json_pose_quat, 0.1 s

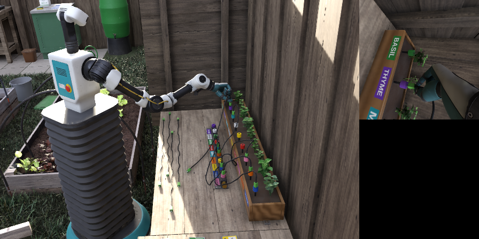R 602 -573 160, 5 -77 -64, 100 5 1, 0, tips 14 41 123, 16 54 125, 6 45 63, -10 42 56, -22 41 51. Base. Camera -1063 -1570 1066, 68 57 -47, 62 -78 -6
{"arm": {"position": [0.602, -0.573, 0.160], "rotation": [0.311, 0.626, 0.654, -0.289], "gripper": 0.000, "thumb": [0.014, 0.041, 0.123], "index": [0.016, 0.054, 0.125], "middle": [0.006, 0.045, 0.063], "ring": [-0.010, 0.042, 0.056], "little": [-0.022, 0.041, 0.051]}, "base": [0.000, 0.000, 0.000]}

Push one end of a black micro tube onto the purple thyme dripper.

{"arm": {"position": [0.600, -0.575, 0.153], "rotation": [0.306, 0.626, 0.656, -0.291], "thumb": [0.017, 0.058, 0.116], "index": [0.020, 0.034, 0.116], "ring": [-0.011, 0.042, 0.056], "little": [-0.021, 0.041, 0.052]}}
